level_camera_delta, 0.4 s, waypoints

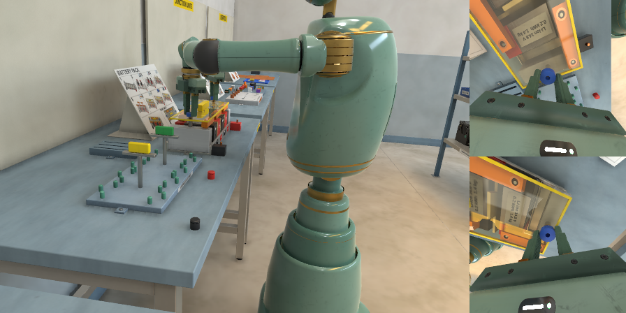R -82 252 1673, 0 100 0, -44 0 90, 28. L -143 250 1277, 0 100 0, 71 1 -70, 29. Base. Camera 397, 2 30 95, 100 -5 0

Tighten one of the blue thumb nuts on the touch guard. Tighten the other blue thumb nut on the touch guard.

R499502500500603500489 L502503500500502499488 B500500500
